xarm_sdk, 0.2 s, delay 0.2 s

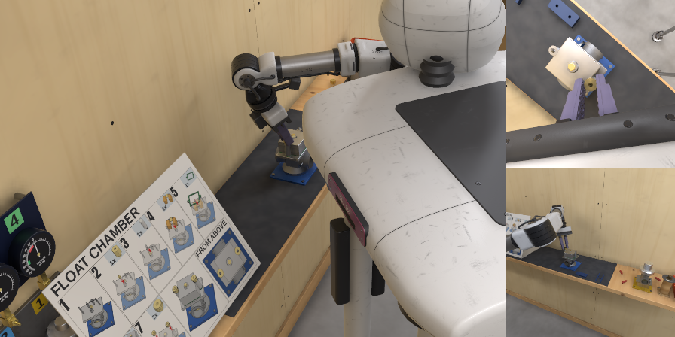R 670 121 125, 7 -37 -93, -98 -18 0, 17. Base. Camera -643 449 1004, 80 -14 -58, -25 -96 -10
arm.set_servo_cartesian([669.8, 121.1, 124.5, 179.8, -22.0, -79.4])
arm.set_gripper_position(131)
base.move(0.0, 0.0, 0.0)

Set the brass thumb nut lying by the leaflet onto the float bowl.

arm.set_servo_cartesian([670.2, 121.2, 124.5, 179.8, -22.0, -87.9])
arm.set_gripper_position(247)
base.move(0.1, -0.1, 0.0)
